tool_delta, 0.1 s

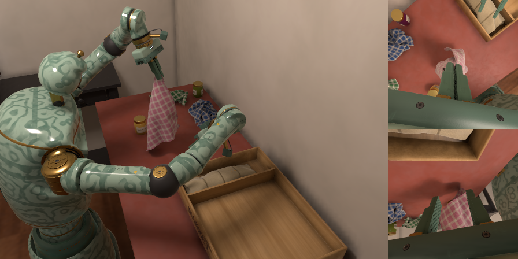R 6 734 888, -50 79 35, -69 -12 -72, 42. L -130 537 1047, 36 93 -8, -48 11 -87, 2. Base. Camera 906, 0 60 80, 100 1 0

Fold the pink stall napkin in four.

R495493504500494497500 L497502499498500519501 B500500500
